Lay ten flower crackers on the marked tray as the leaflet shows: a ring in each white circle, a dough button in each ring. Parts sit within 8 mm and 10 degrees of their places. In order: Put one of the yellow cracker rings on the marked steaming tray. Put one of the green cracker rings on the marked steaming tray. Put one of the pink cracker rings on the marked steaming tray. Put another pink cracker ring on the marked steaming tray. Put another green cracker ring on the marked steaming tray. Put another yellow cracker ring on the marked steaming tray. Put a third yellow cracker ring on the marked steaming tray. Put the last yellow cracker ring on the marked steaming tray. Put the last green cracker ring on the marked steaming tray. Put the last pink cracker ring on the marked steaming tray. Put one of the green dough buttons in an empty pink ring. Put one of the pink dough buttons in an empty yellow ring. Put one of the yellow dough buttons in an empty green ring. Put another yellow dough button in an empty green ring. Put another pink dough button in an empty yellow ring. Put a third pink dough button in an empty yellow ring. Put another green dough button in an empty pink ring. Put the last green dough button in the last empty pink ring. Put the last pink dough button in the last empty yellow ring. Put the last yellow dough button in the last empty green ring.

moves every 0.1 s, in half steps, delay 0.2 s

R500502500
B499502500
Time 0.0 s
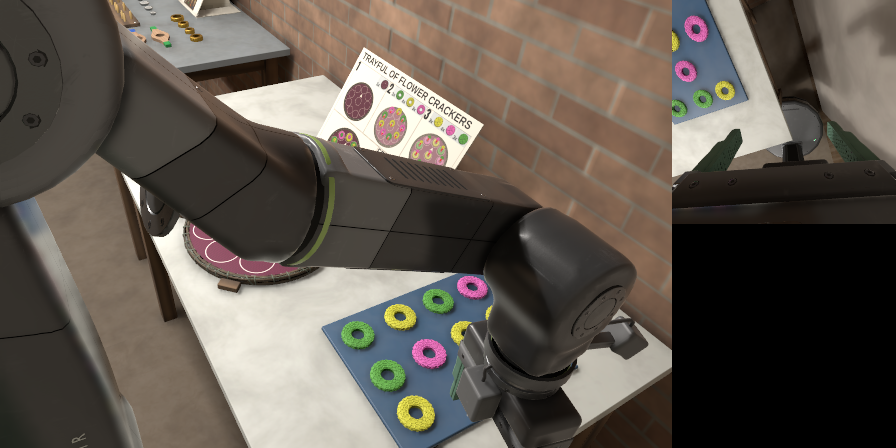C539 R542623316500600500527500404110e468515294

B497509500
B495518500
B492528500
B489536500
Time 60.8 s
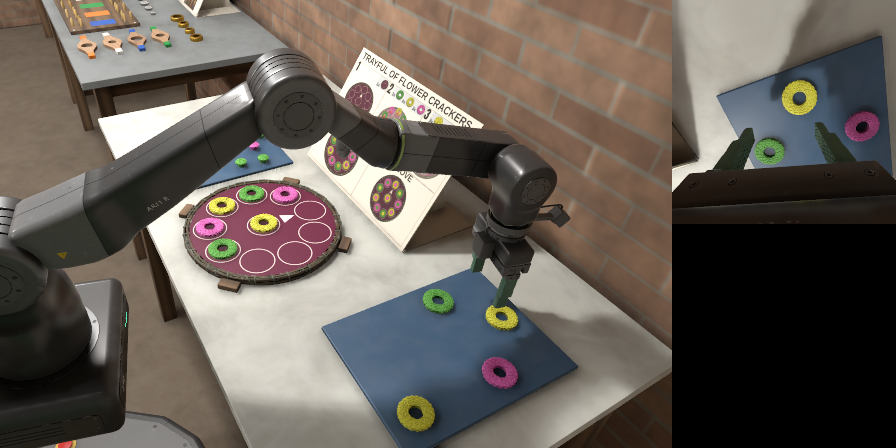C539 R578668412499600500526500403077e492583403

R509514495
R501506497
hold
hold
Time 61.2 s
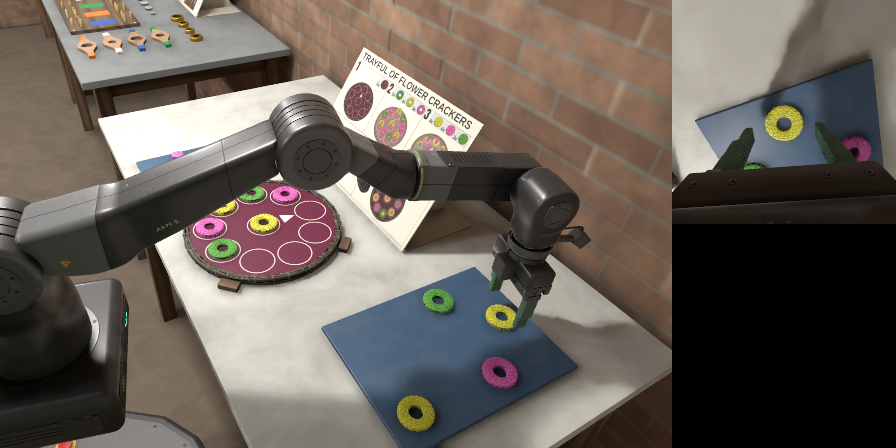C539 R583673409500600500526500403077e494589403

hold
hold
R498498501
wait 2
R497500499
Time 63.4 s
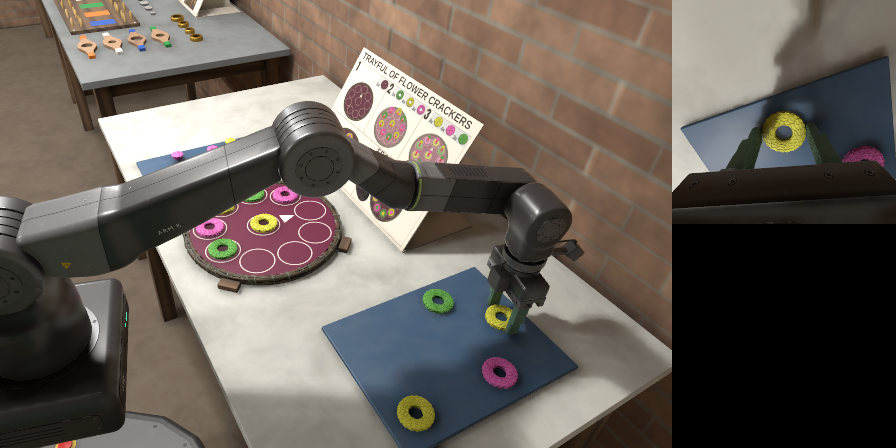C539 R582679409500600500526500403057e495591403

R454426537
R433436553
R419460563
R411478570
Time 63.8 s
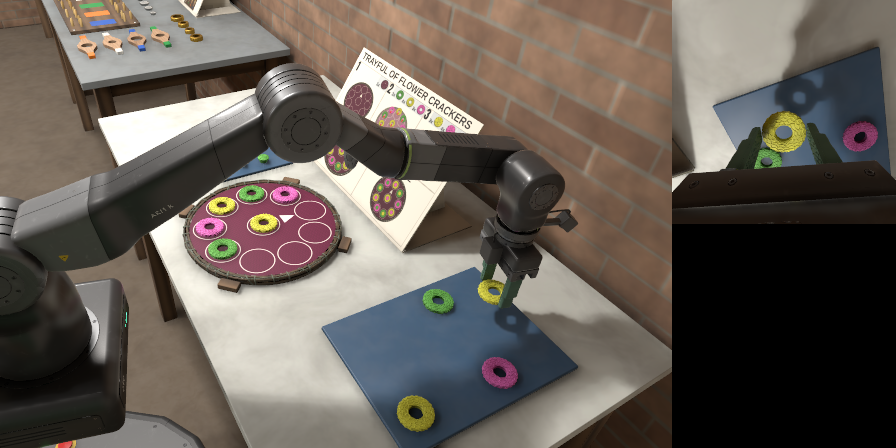C539 R574665416500600500526500403057e487575406

R409486571
R409492571
R409496571
R409498571
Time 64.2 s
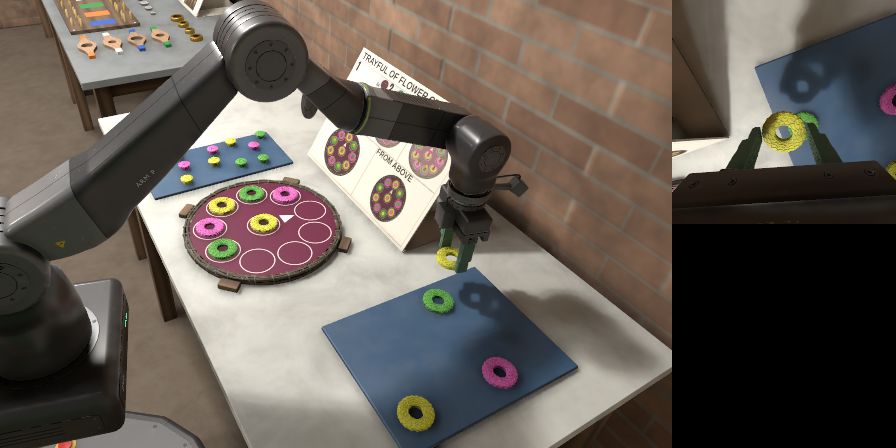C539 R555662431500600500526500403057e475560413

R409498571
R409500571
R409502571
R409506571
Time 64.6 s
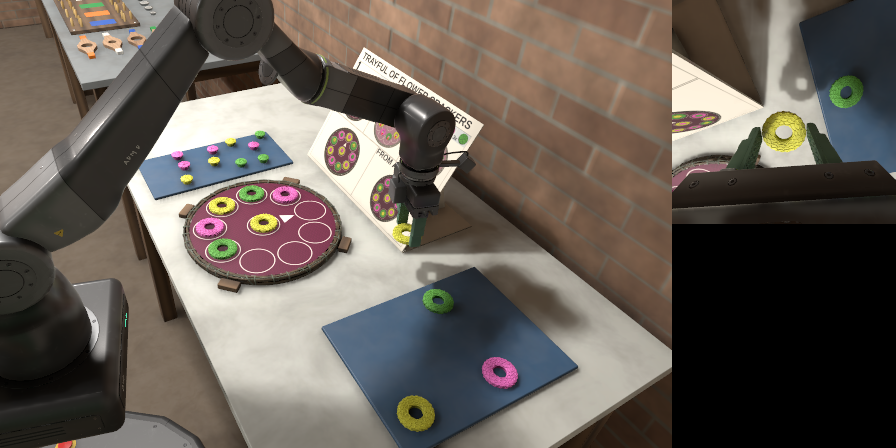C539 R536661447500600500526500403057e464551421

R409506571
R409508571
R409512571
R411518570
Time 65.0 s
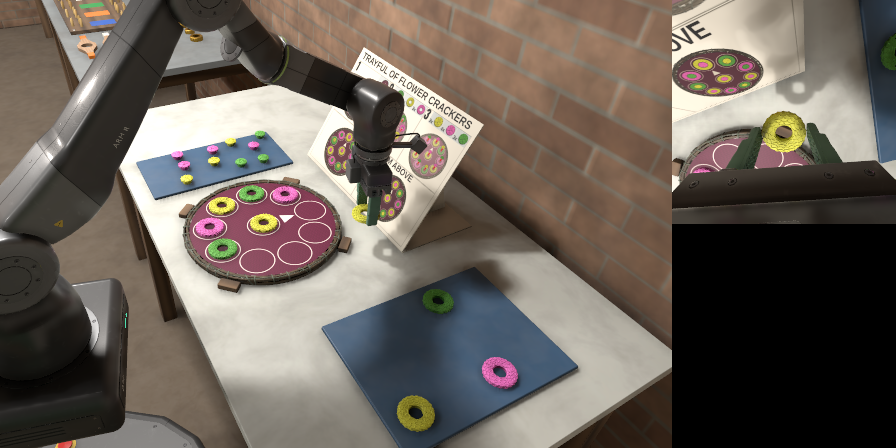C539 R517662462500600500526500403057e453546428

R413522569
R421532562
R434542551
R457540533
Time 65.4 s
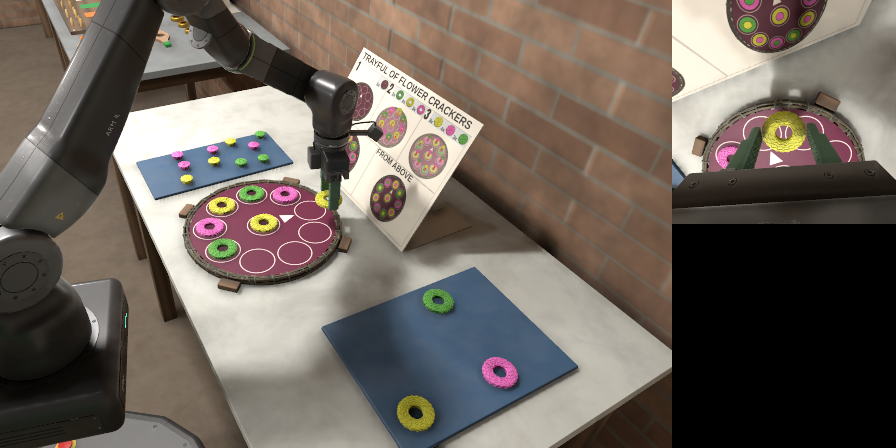C539 R499667477500600500526500403057e444546437

R477530517
R489516506
hold
hold
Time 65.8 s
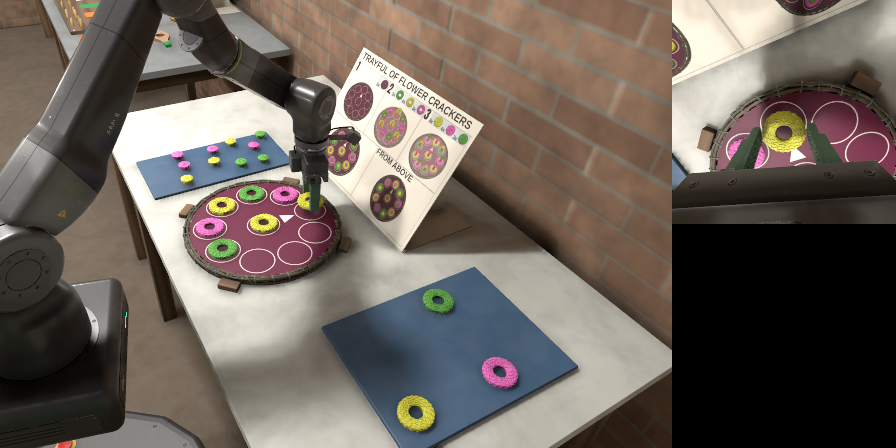C539 R492674482500600500526500403057e442549441

hold
hold
hold
R500502496
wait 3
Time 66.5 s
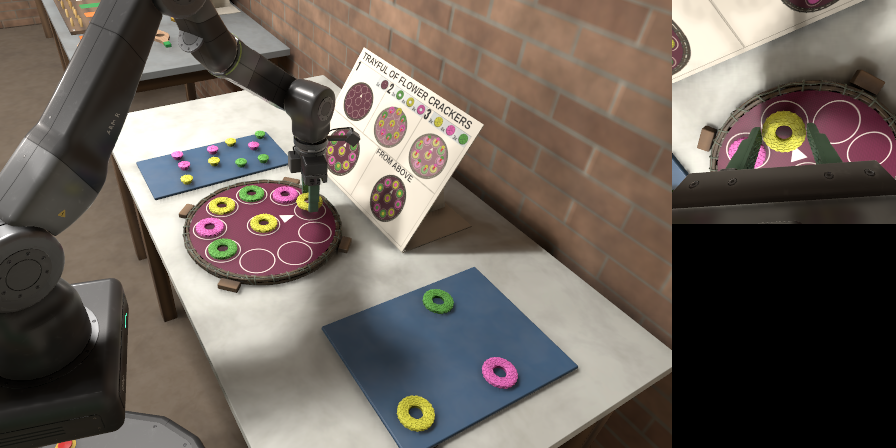C539 R492674482500600500526500403057e442549441

R500512500
R500524500
R500526500
R499520498500500500510
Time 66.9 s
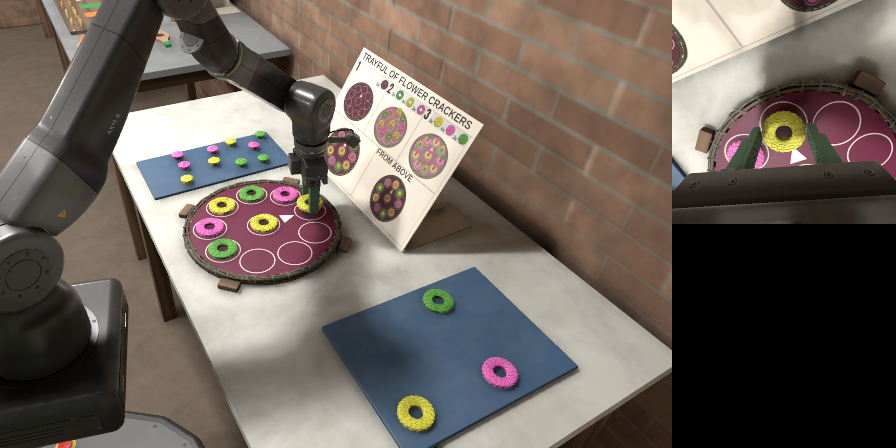C539 R493676482500600500526500403057e443550442

hold
R499504498
hold
hold
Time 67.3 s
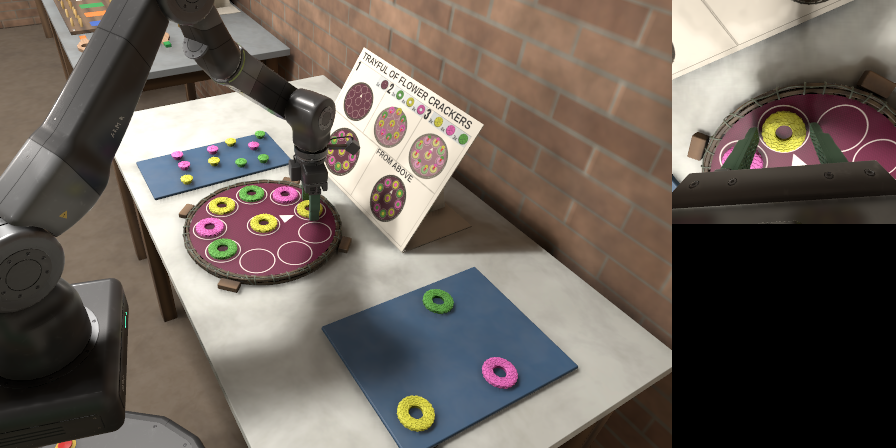C539 R493679482500600500526500403067e444552443

hold
R500482496
R502462489500500500511
R512442465
R521434438
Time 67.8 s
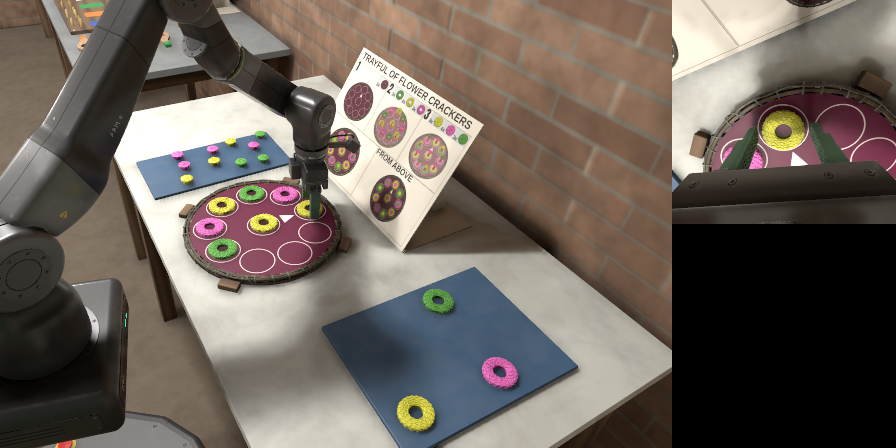C539 R493675481500600500526500403067e443549441

R531444413
R537464400
R540480393
R540488393
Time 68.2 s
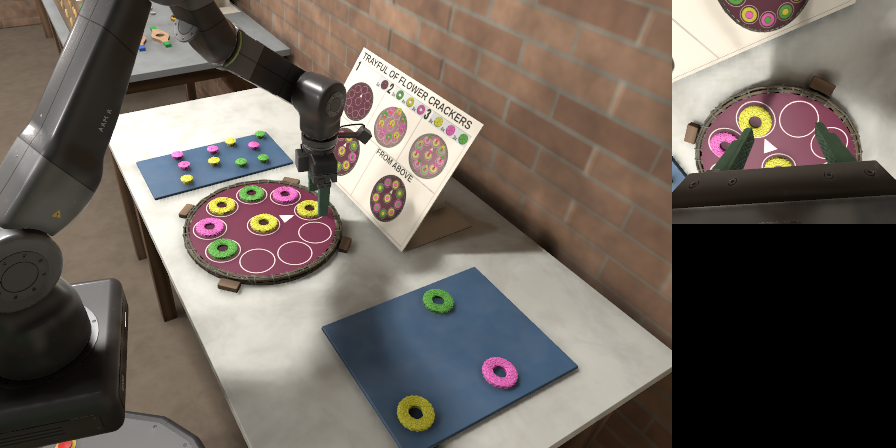C539 R499663464500600500526500403078e443540429

R540494391
R540498391
R540498391
R540500391
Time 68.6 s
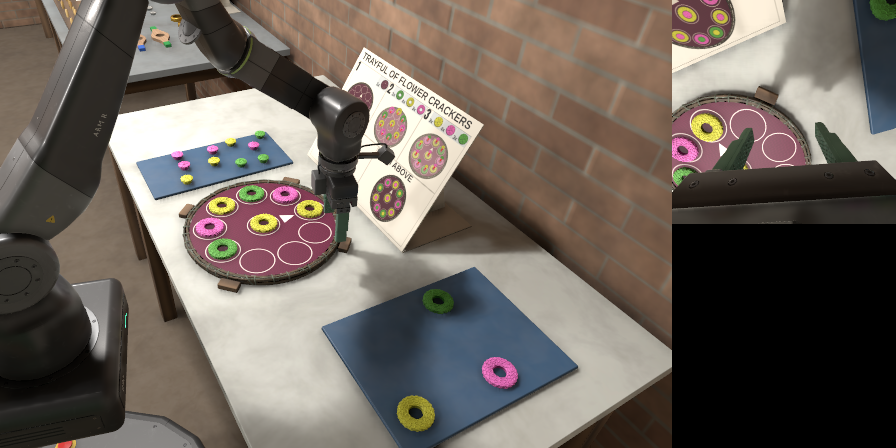C539 R508661441500600500526500403078e448537417

R540500391
R539502393
R539504393
R540506391
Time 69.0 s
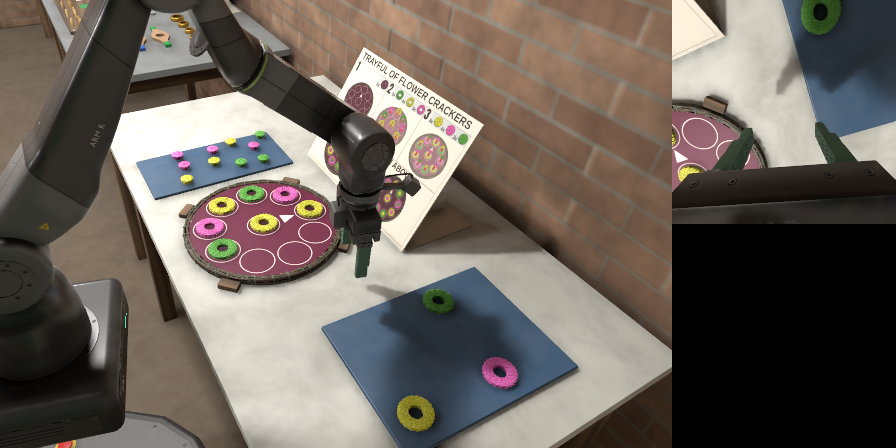C539 R516661418500600500526500403078e454536406

R540506391
R540506393
R540508393
R538514391
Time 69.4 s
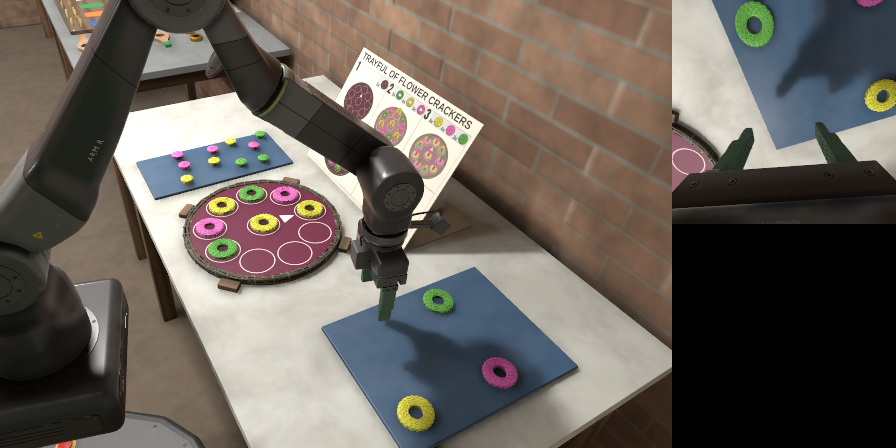C539 R525662395500600500526500403078e460538394

R539518393
R539522395
R535532405
R527540419
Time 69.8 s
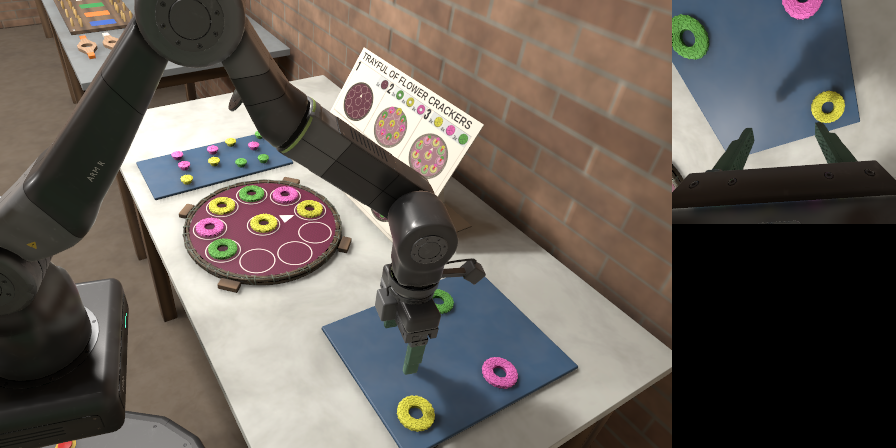C539 R534665372500600500526500403078e468543383

R518538446
R511528472
R505516490
hold
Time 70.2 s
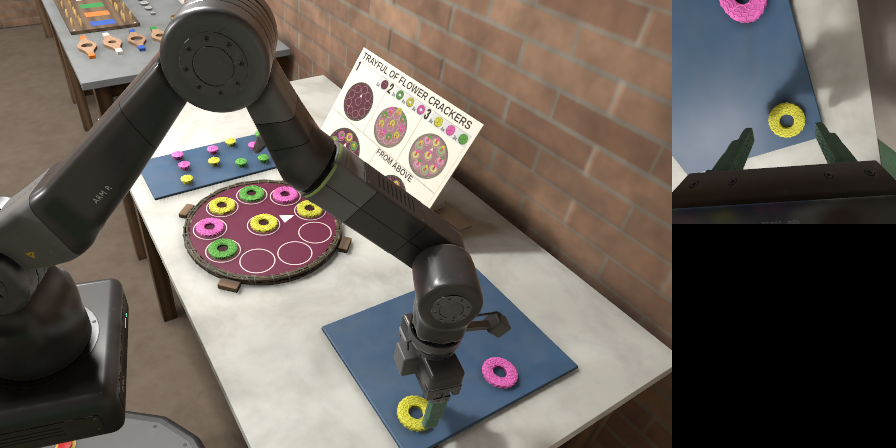C539 R538673360499600500526500403078e475549376

R498502501
hold
hold
hold
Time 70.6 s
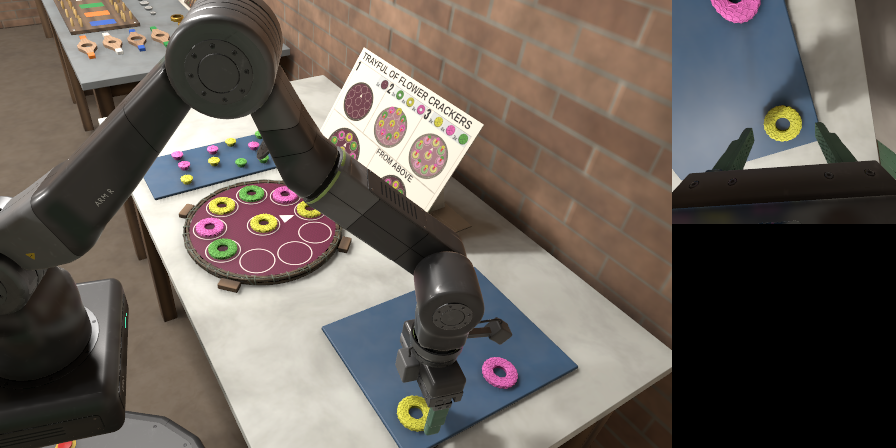C539 R538673360500600500526500403078e475550376

hold
R497500503
hold
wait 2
R497520499
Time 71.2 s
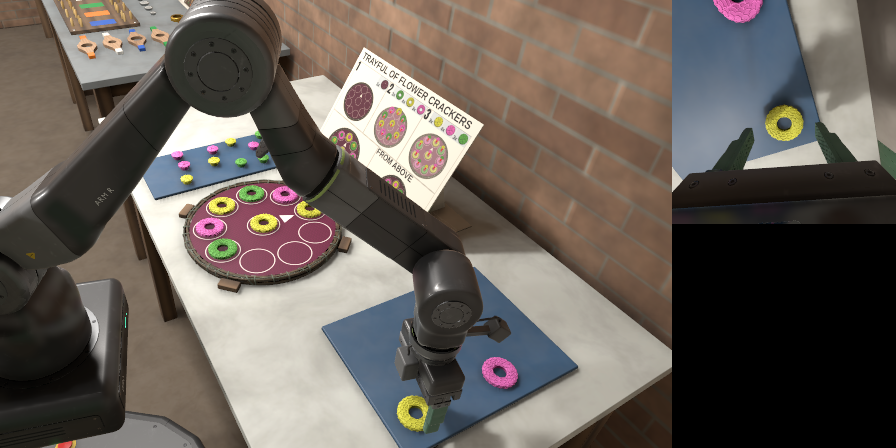C539 R538673360500600500526500403078e475549377

R497536499
R499536498
R500524500499500498476
R498514501
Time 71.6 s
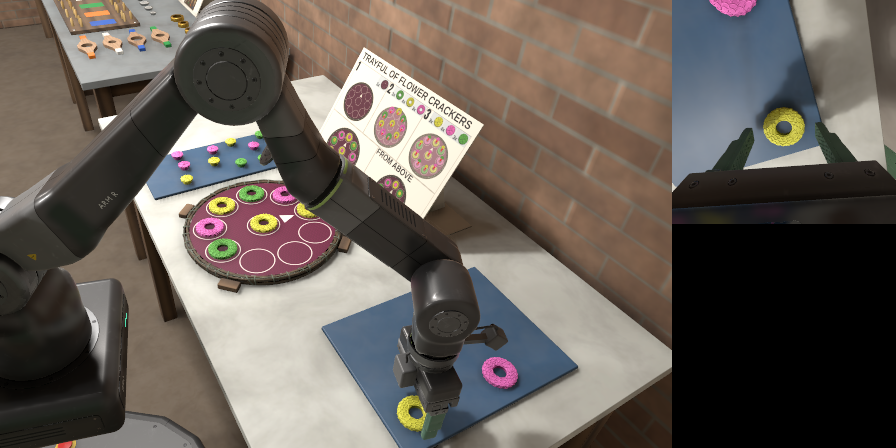C539 R538679360500600500526500403078e477552376

R498506501
hold
hold
hold
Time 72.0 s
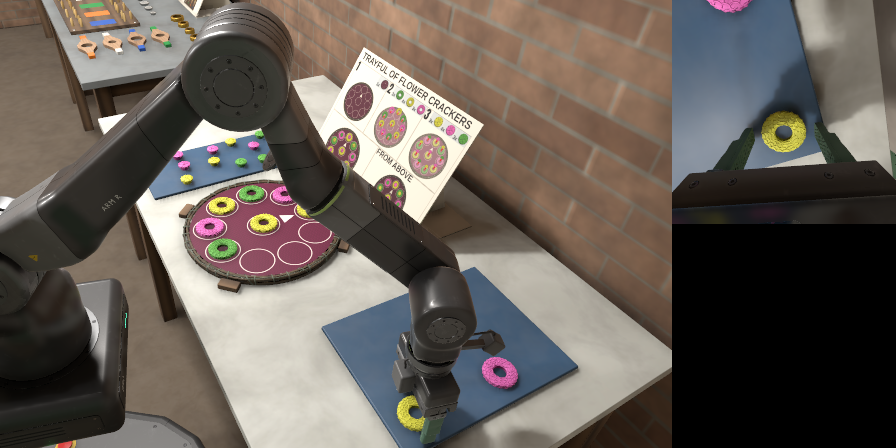C539 R538680360500600500526500403056e478553376

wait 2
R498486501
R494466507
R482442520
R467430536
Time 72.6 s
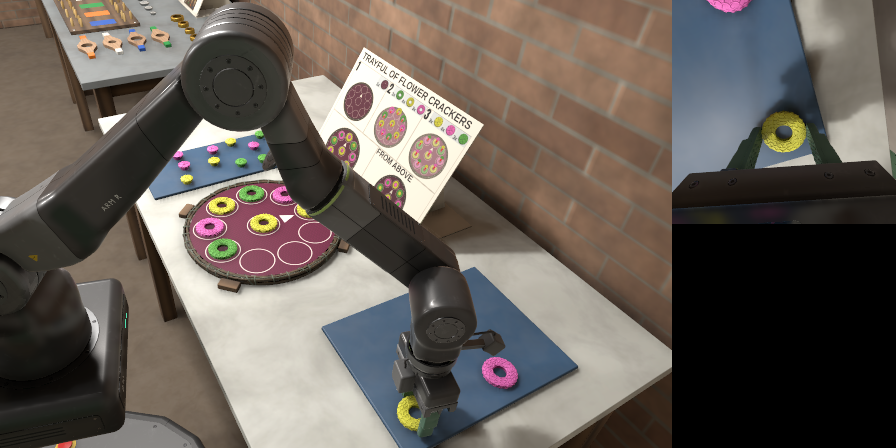C539 R538678360500600500526500403056e476551377

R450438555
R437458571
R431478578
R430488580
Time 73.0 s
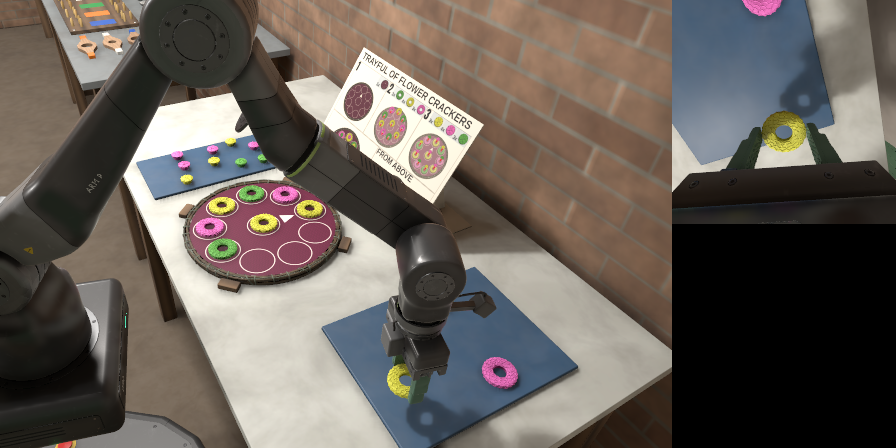C539 R530665369501600500526499403057e464539383

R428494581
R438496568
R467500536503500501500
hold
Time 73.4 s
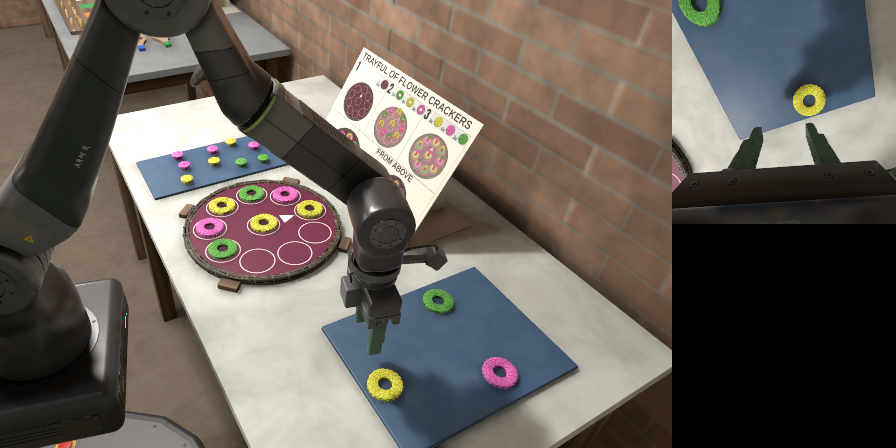C539 R515662386501600499526499403054e454533391

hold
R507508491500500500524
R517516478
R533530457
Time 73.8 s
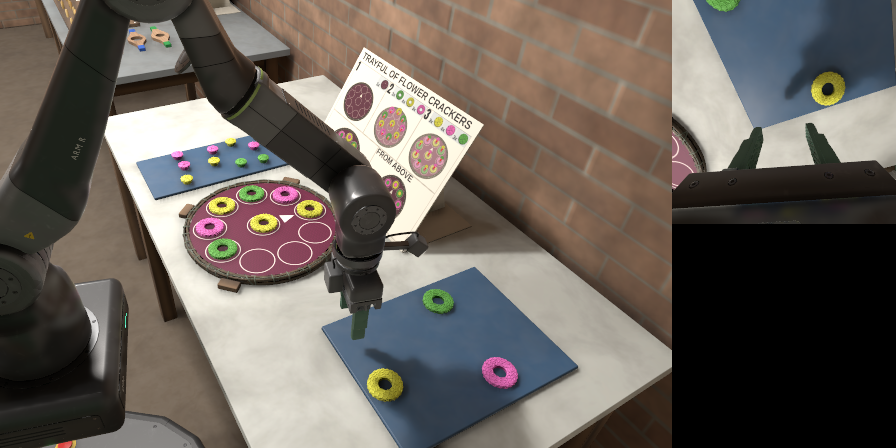C539 R513662388500600500525500403054e454533391

R547538444
R550540440
R545536449
R531526463
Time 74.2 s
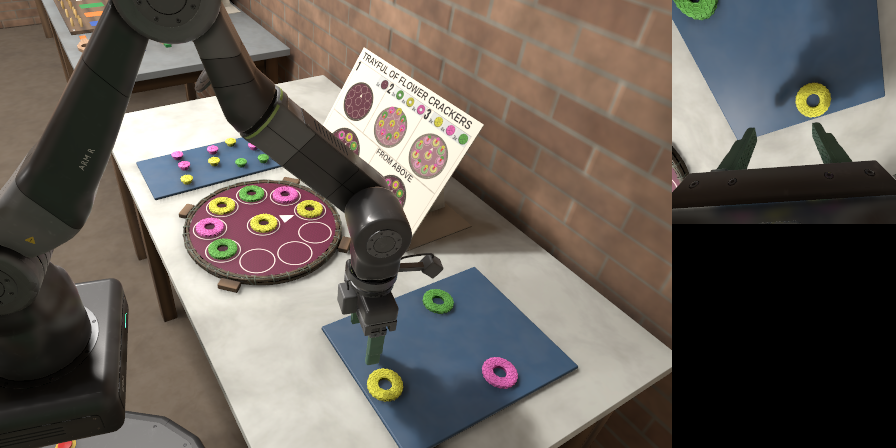C539 R521669379500600500526500403078e464540386

R517516478
R507506489
hold
hold
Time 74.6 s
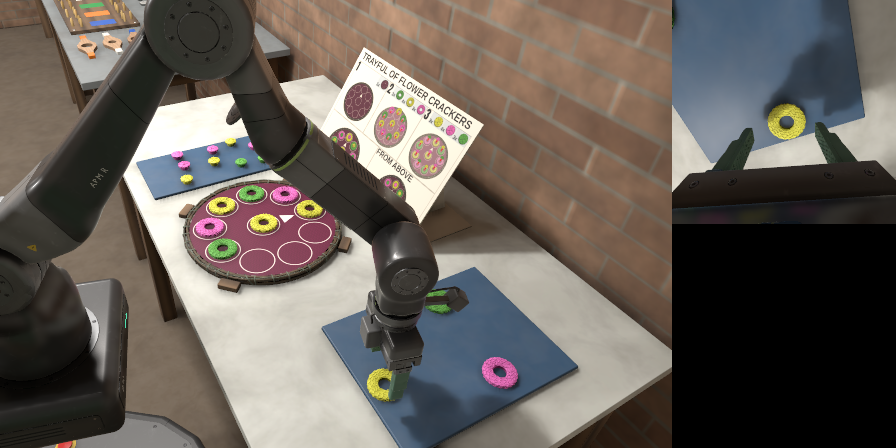C539 R527673372500600500526500403078e469544383

R498502501
R498504501
R500520500
R500534500
R500534500
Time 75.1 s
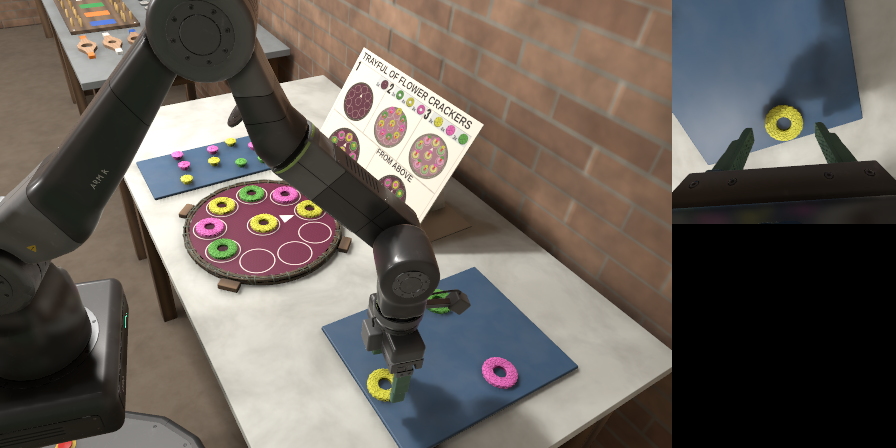C539 R527674372500600500525500403078e470544383

R498524501500500500476
R498514501
R498508501
hold
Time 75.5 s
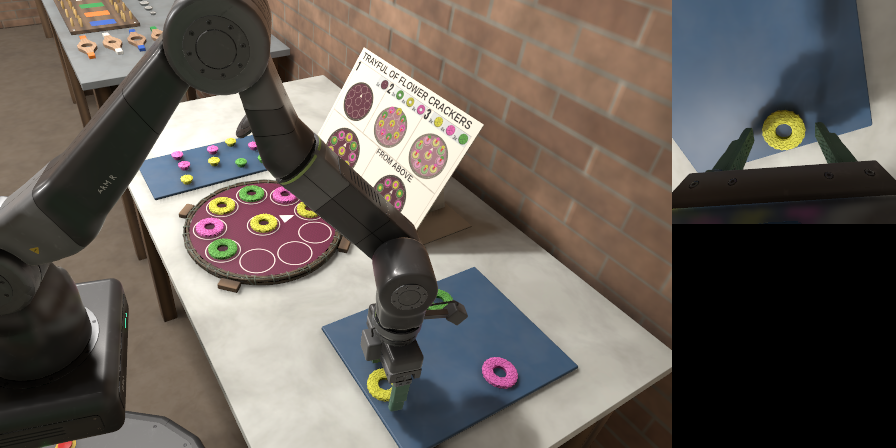C539 R527680372500600500526500403078e473548384

hold
hold
hold
hold
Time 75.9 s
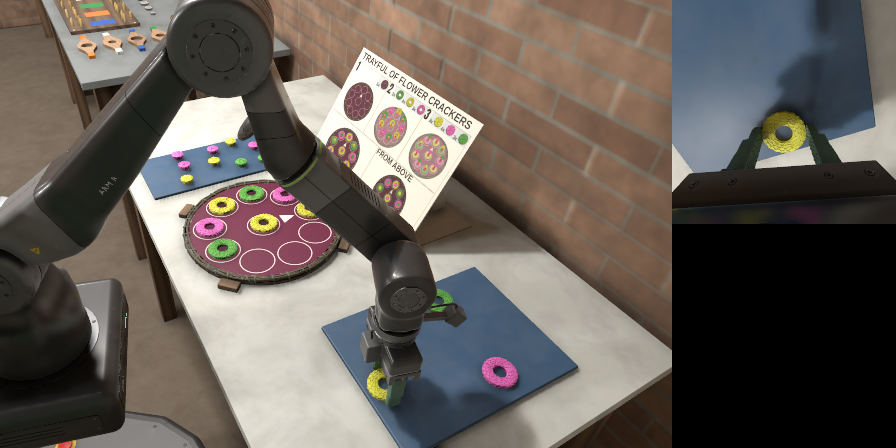C539 R527680372500600500526500403056e473548384

R498482501
R494462507
R479440523
R463430542
R444440562
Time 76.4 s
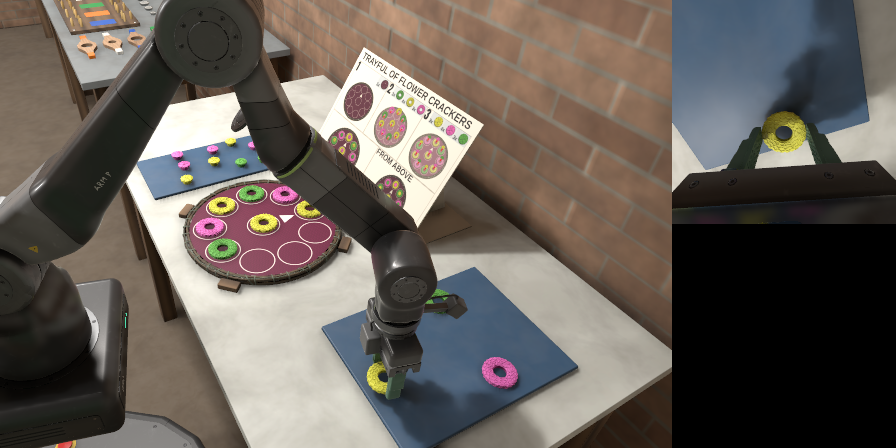C539 R525673374500600500525500403056e468543384

R433464577
R427482583
R425492584
R425496584
